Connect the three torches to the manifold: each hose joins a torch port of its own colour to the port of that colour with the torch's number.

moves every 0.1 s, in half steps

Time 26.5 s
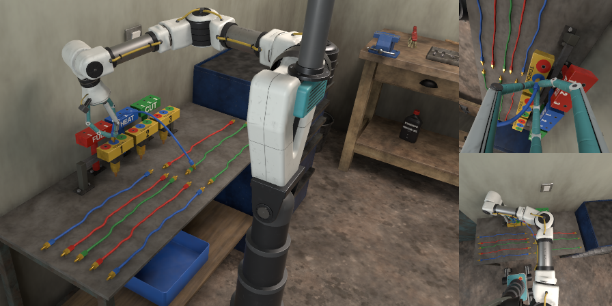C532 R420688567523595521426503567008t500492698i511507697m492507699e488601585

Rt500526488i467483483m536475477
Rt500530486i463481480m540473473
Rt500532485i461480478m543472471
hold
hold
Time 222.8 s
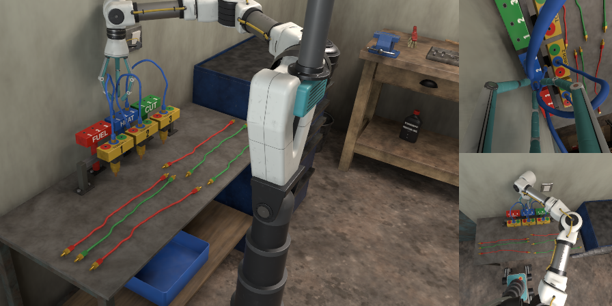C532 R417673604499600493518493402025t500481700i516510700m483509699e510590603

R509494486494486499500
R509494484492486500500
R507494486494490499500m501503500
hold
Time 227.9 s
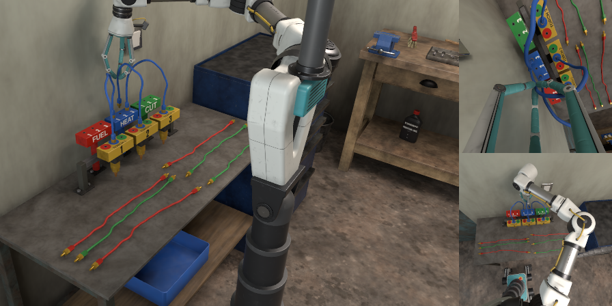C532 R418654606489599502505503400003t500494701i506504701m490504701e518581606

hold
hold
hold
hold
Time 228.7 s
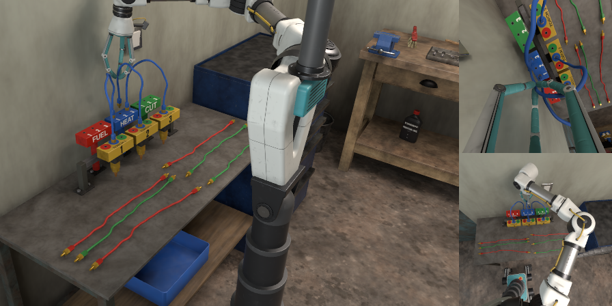C532 R418653606489599499505500400003t500494701i506504701m490504701e518581607

R499494506473498498500
R499494506473498498500
R501494504473498498500
R500496502
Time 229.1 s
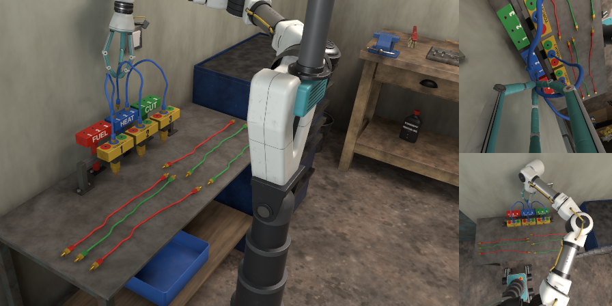C532 R418653607490598485506485401003t500494701i506504701m490504701e517584606

R502496500490500500500
hold
hold
hold
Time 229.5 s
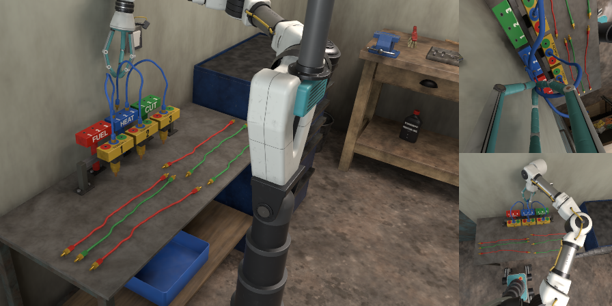C532 R418653607490597480506481402003t500494701i506504701m490504701e516585606

hold
hold
R503496495497510495500e492496494
R506496492496522491500
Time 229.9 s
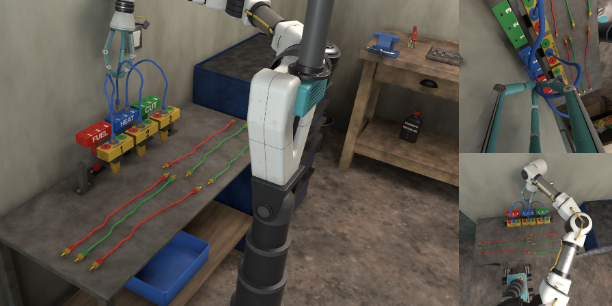C532 R418653607490597480505480402003t500494701i506504701m490504701e516584606

R508496490492532485500
R507496488492536483500
R507498488492536483500
R508498490494534485500
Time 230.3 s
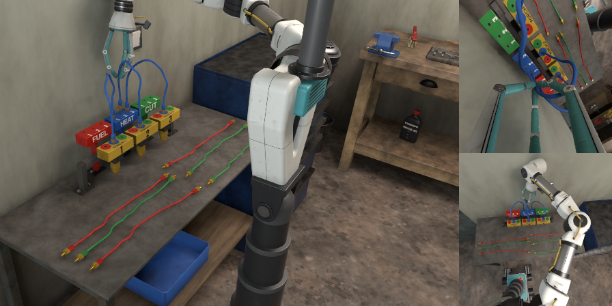C532 R419653605494597477486477404003t500494701i506504701m490504701e514583605

R508498492495524489500
hold
hold
hold
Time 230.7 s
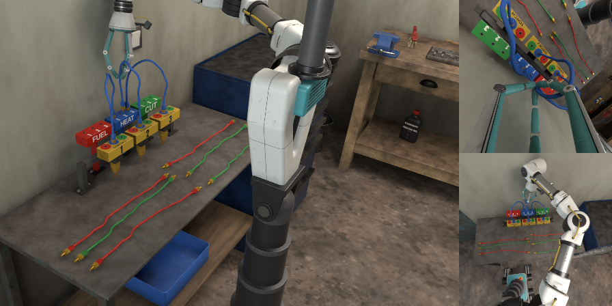C532 R420653605496597476475476406003t500494701i506504701m490504701e514583605

hold
hold
R497498495500502502500
R494500491501502504500
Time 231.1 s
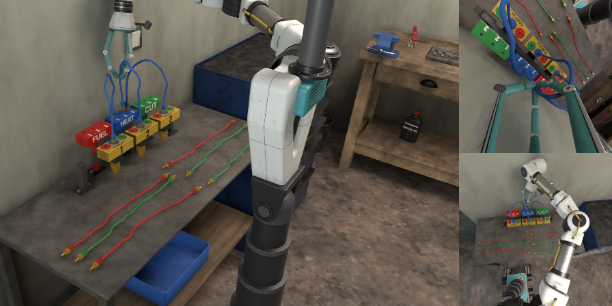C532 R420653605496597476475476406003t500494701i506504701m490504701e514583605

R491500490501502506500
R491500490501500506500
hold
hold
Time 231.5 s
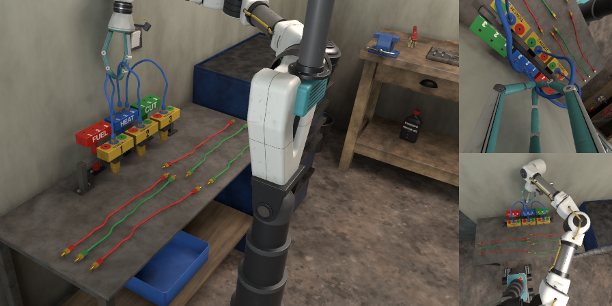C532 R418654604493597476475475406003t500494701i506504701m490504701e514584605

R499498494
hold
hold
hold
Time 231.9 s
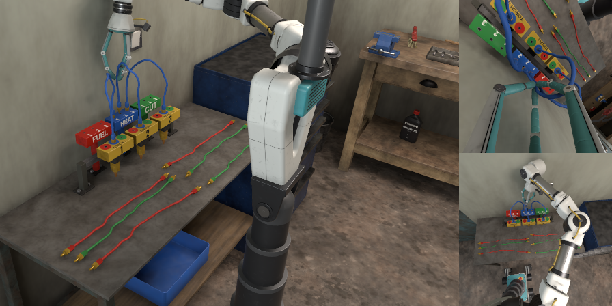C532 R418654603493597476475475406003t500494701i506504701m490504701e514584605

hold
R505498497
hold
R507498496
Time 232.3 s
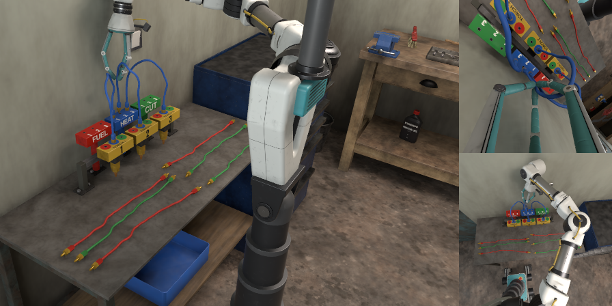C532 R418654603493597476475475406003t500494701i506504701m490504701e515584605

R505498497
R505498497
hold
R503500495e498500499
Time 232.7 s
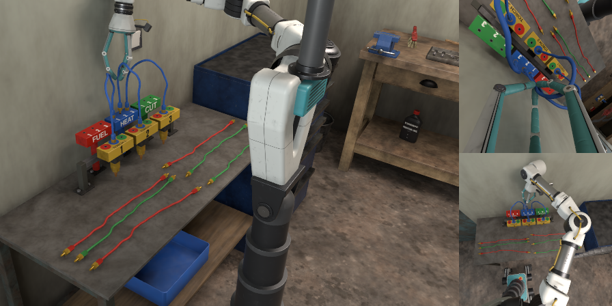C532 R419654604493597476475475406003t500494701i506504701m490504701e515584606

R501502496e497496497
R501504496e500502498
R501506498e498504499
R501506498
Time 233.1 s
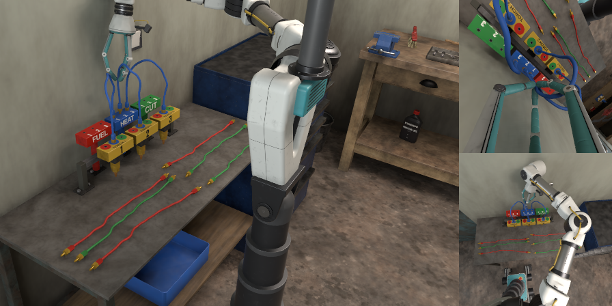C532 R419655603493597476475475406003t500494701i506504701m490504701e515584606

R501506498
hold
hold
Rt500523490
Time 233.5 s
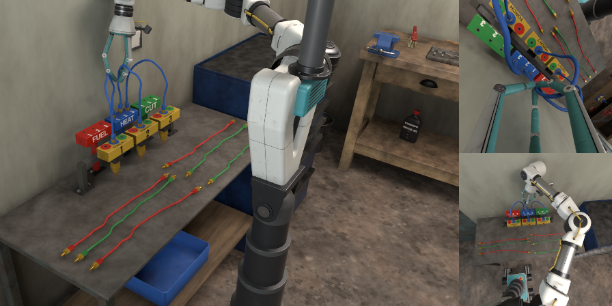C532 R419656603493597476475475406003t500494700i506505701m490505701e515584606

hold
hold
hold
R498500499502500501500
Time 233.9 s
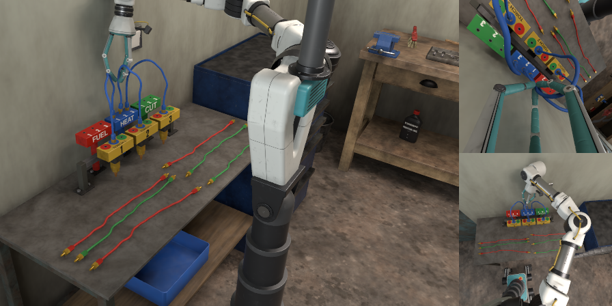C532 R419656603493597476475475406003t500494700i506504701m490504701e515584606

R496500501504500501500
R493500504506502501500
R491498506507502503500
R491498506507502503500
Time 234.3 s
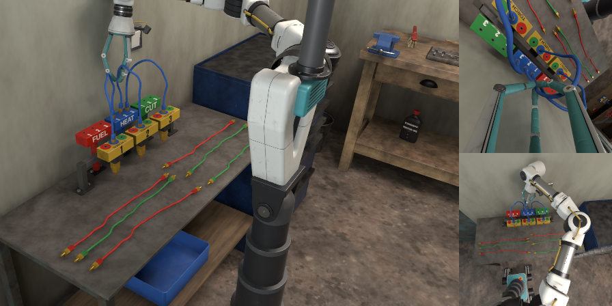C532 R418656605492597479475477406003t500494700i506504701m490504701e515584605

R493498506507500503500
R495500503
R498504499
hold
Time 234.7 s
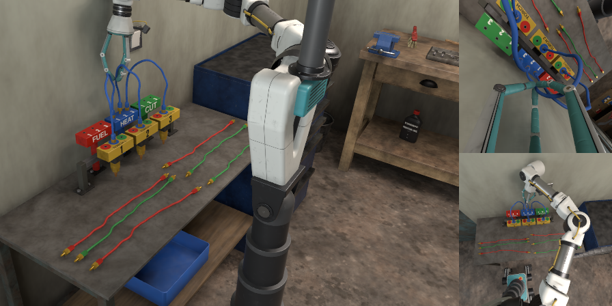C532 R417656606491598481475480405003t500494700i506504701m490504701e514584605

R501504498
R501502498
hold
hold
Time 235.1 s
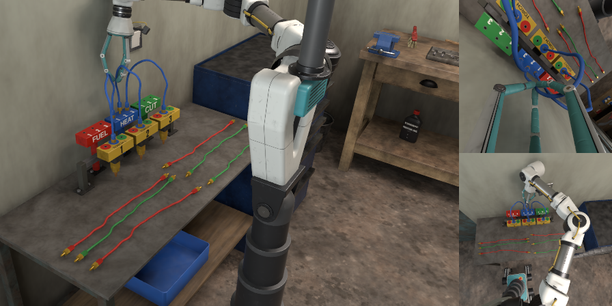C532 R417657606491598482475480405003t500494700i506504701m490504701e514584605

hold
R503496497
R506494499502500500500
R506492499
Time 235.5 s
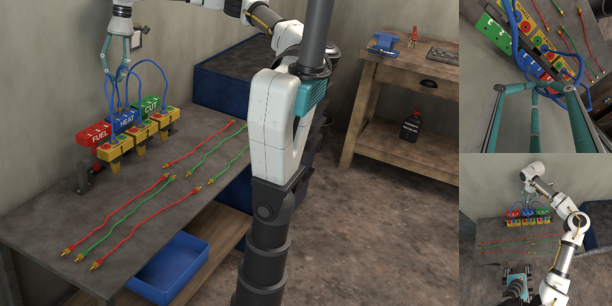C532 R417656606491598482475480405003t500494700i506504701m490504701e515584605

R506492499503500497500
R504492499
hold
hold
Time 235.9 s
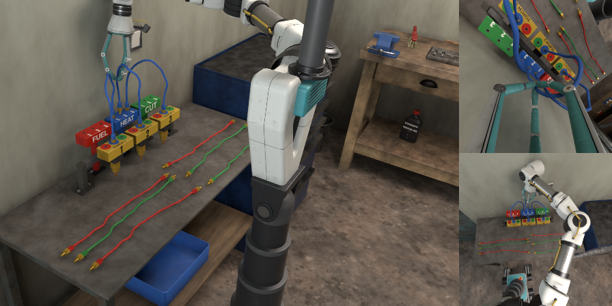C532 R417656606492598483475482405003t500494700i506504701m490504701e515583605

hold
hold
Rt500517493i480487490m523488489
Rt500505497i493495496m511495495
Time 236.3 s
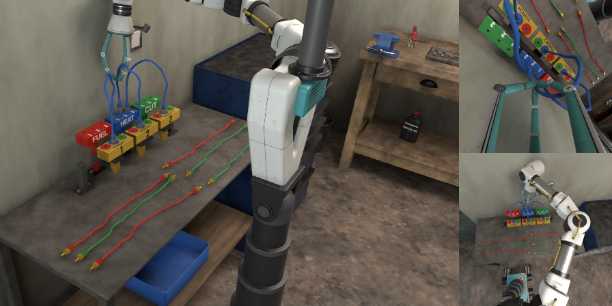C532 R418655607493598483475482405004t500494700i506504701m490504701e514583605

Rt500496499i502500499m502500498
Rt500495499i504501499m501501498
Rt500495500m501502499
Rt500498500i502502499
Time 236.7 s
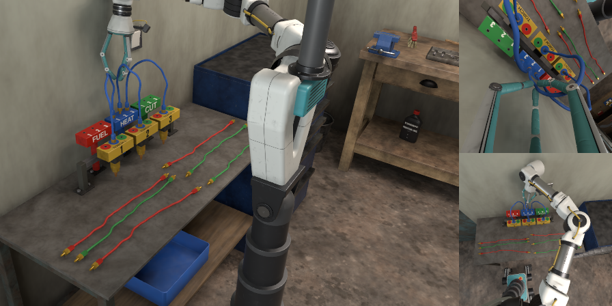C532 R418656607493598483475482405009t500489699i510505699m490505699e514583605

Ri501501500
R501498496t500501500
hold
hold
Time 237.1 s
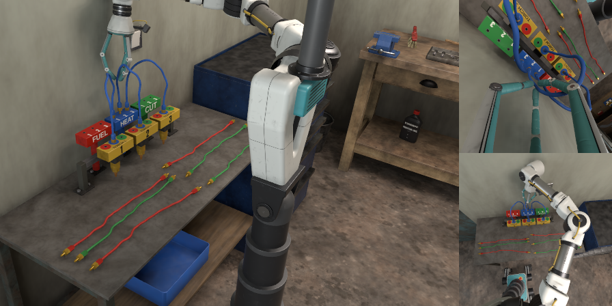C532 R417656606493598483475482405010t500489699i511506699m490506699e514583605

hold
R501504498502498501500i499500500
R501510496504498501500
R501518496506496499500m500499500
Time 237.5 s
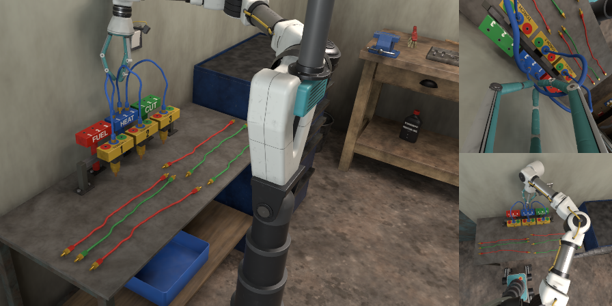C532 R417657607492598484476483405010t500489699i510506699m490506699e515584605

R501522496508496498500i499500500
R501524496508494498500i498500500
R501522496508494498500i499500500
R501522496508494498500m501500500
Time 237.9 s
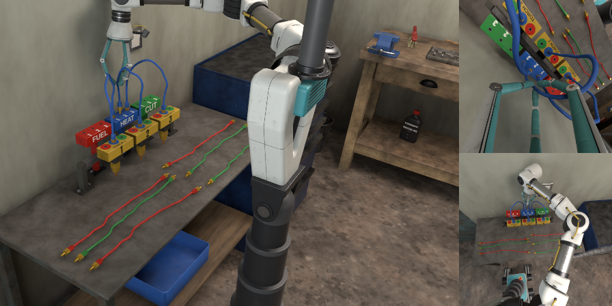C532 R418661607494599488478487403009t500489699i509506699m490506699e514585605

R501522496508494498500
R499524496
R499524496506496499500m501499500e491506496
R501524496506496499500
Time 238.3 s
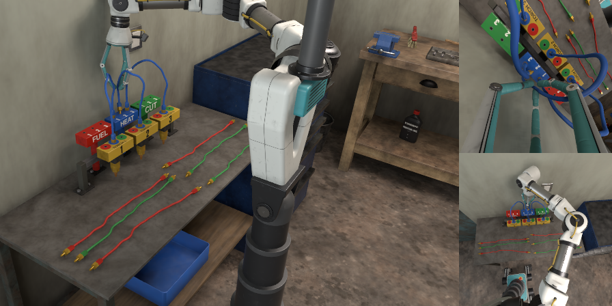C532 R417665607495599491481490402009t500489699i509506699m490506700e513586605

R501524496505496497500
R501522496505496497500
R501522498505498497500
R500516498
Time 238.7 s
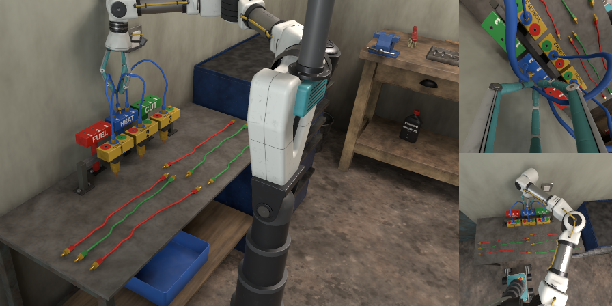C532 R417668607496600493482493402009t500489699i509506699m490506700e512587604

hold
hold
hold
hold
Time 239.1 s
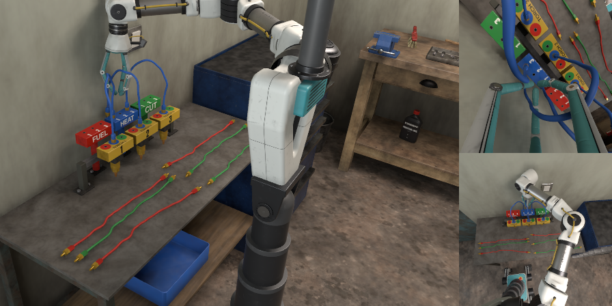C532 R417669607497600494482494402008t500489699i509506699m491505700e511587604

Rm499500500
hold
hold
Ri501500500
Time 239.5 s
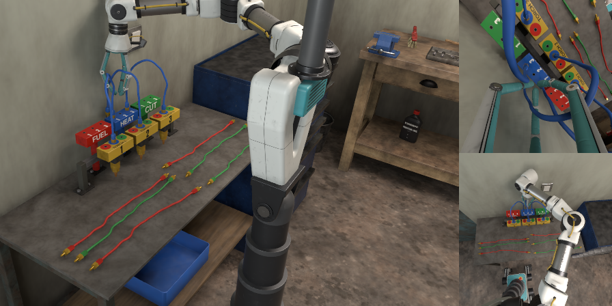C532 R417669607497600494482494402009t500489699i509506699m490505700e511587604

R501498498t500505500i496497500m505498500
hold
Rt500505500i496498500m505498500
Rt500505500i496498500m504497500
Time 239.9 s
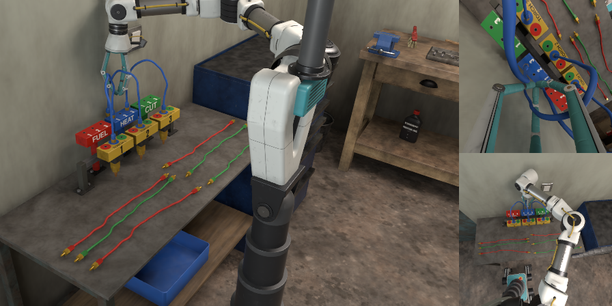C532 R417670607497600494482494402000t500494700i506503700m494504700e511587604

R501490496t500505500i495497500m505497500
R501476494502500501500t500506499i495497499m506496499
R500462492t500507499i493496499m507496499
R500452492504500501500t500507497i492495496m508495496
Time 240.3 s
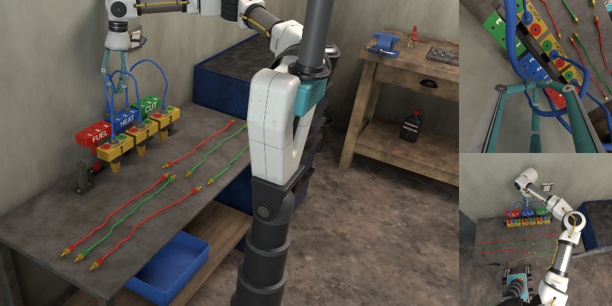C532 R417666607496600495482494402000t500496701i505503702m495504702e512586604

R500446492506500501500t500511495i486492493m514491493
R500444492506500501500t500515494i481489491m519488491
R502444489506500501500i482489492e505470495
R504442489506502501500
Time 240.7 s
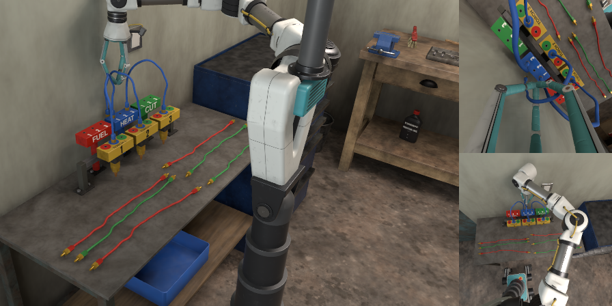C532 R417659606496600498482497402000t500496700i505503701m496503701e512582604

R507444488506502501500
R509444488
R513446487504502501500
R515444486505504503500
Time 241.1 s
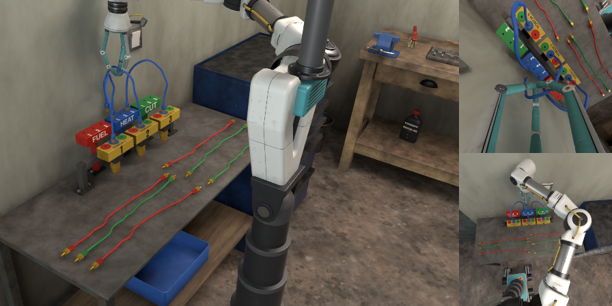C532 R418650605495600501481500402000t500496700i505503701m496503701e514578603

R515446486505504503500
R513450487504504501500
R509460488
R506474490502502500500
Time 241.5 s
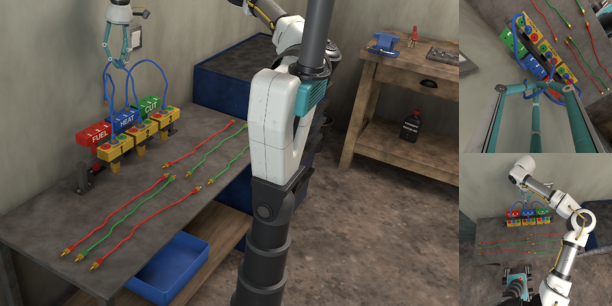C532 R420643604494600503479502402000t500496700i505503701m496504701e516574604

hold
hold
hold
hold
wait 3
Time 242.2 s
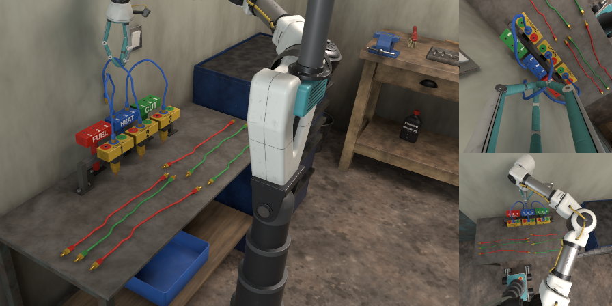C532 R420642603494600504479502402000t500496700i505503701m496504701e517574604

hold
hold
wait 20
R510490489e509492502
R520484481500502500500
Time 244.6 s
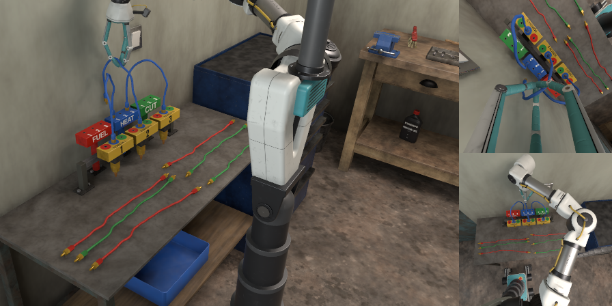C532 R421642603494600504479502402000t500496700i505503701m496504701e517573604

R531476472
R539472466500504500500
R543470463500506500500
R547472462500508500500
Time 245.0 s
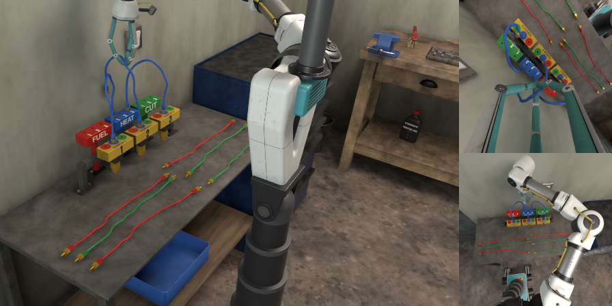C532 R427638598494600504476502403000t500496700i505503701m496504701e521571605

R551476461500512500500
R553480463500514500500e544486512
R555486464498518500500
R555490464498520500500
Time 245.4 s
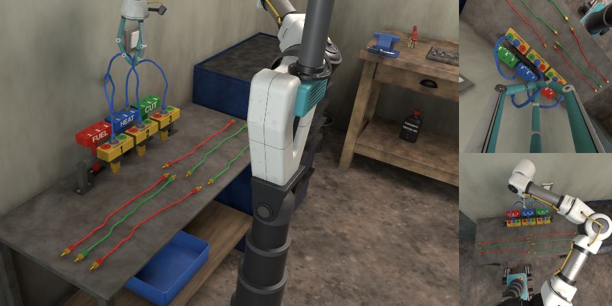C532 R435636593494600504469502405000t500496700i505503701m497504701e528569607

R558494466498524500500
R558498466498528500500m517488491
R558502468498532500500
R559504470496538501500
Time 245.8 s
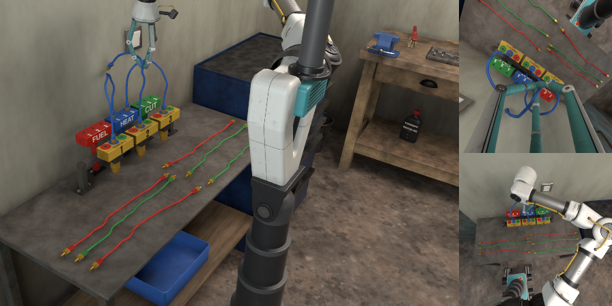C532 R444636589494600504455501411000t500496700i505503701m496504701e535568610

R558510474496546501500e548500513
R557514479496554501500e550502513
R553518479497554503500e546504512
R545518481497550503500e540508511
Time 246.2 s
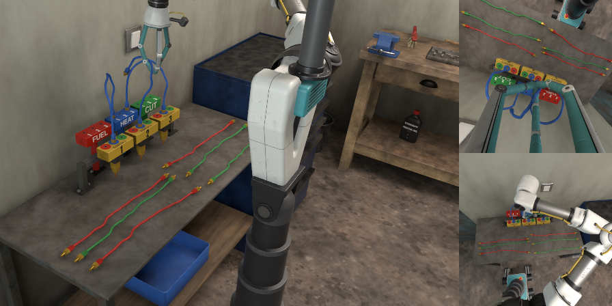C532 R452639586494600504432499427000t500496700i505503701m496503701e542568612

R532512486496536501500
hold
hold
R501498496500502500500
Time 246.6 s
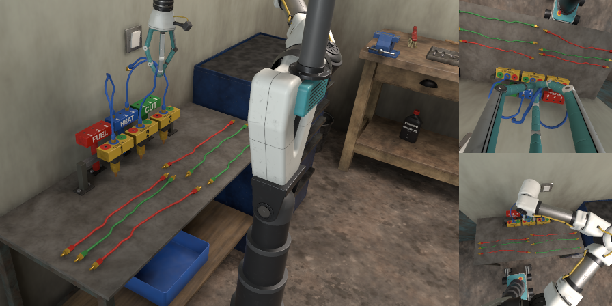C532 R455640585494600503423498436000t500496700i505503701m496503701e545569612

hold
hold
hold
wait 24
R503496495
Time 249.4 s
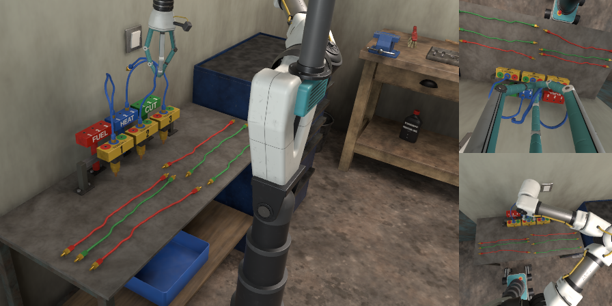C532 R455640585494600504423498436000t500496700i505503701m496503701e545569612

R514502491500504500500
R527508483500508500500
R540516476500510500500
R547520473500512500500
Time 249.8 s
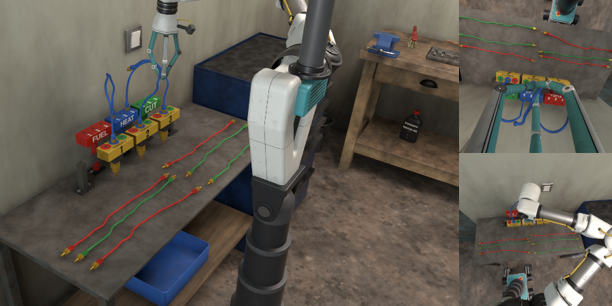C532 R459642583494600504421498439000t500496700i505503701m496503701e548569613

R551524472498514500500
R551526474498518500500
R554528475498524500500
R553530479499530502500e547516508
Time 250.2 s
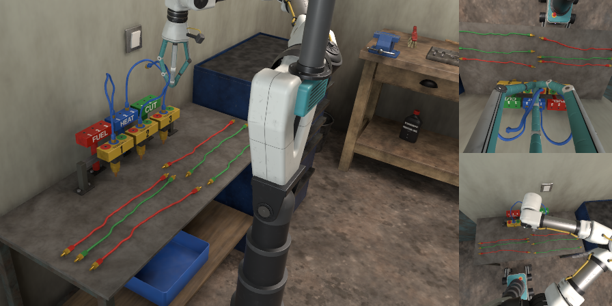C532 R467647580494600504415497447000t500496700i505503701m496503701e553572615

R552534486499538502500
R550538494499544502500
R549540499496550501500
R546542506496556501500
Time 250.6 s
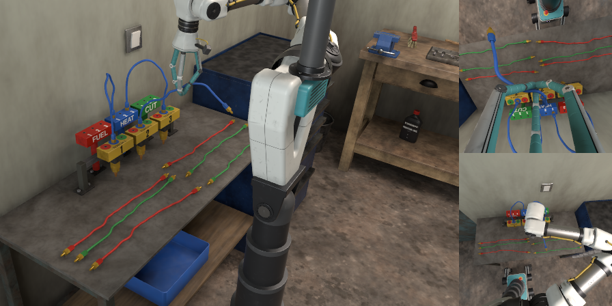C532 R475653579494600504405495469000t500496700i504503701m496504701e560575616

R543544510496560501500
R542544515496564501500
R538544520496566501500
R533542525496566501500e548528503
